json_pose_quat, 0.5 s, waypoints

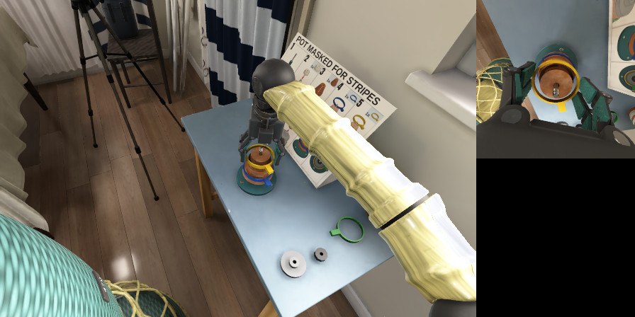R 653 76 880, -1 0 -100, 73 -68 -1, 78. Camera 314 -225 1413, 41 47 -78, 79 -61 4
{"arm": {"position": [0.653, 0.076, 0.880], "rotation": [0.001, -0.916, -0.401, 0.005], "gripper": 0.078}}

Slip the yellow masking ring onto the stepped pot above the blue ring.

{"arm": {"position": [0.652, 0.076, 0.865], "rotation": [0.002, -0.917, -0.399, 0.003], "gripper": 0.068}}
